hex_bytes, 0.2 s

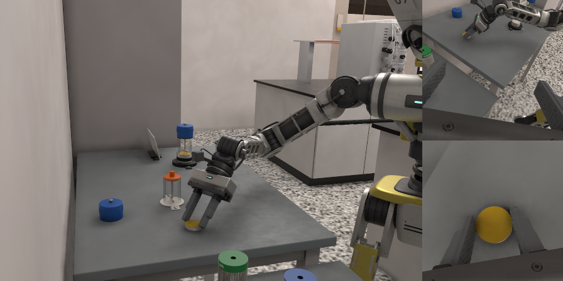R -29 430 892, -42 74 -53, -79 0 62, 43. L 416 174 685, -71 38 59, 66 7 75, 110. Camera 452, 1 25 97, 100 -2 0

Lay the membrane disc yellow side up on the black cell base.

8158626D87AA7FF864A09800800800800800800000
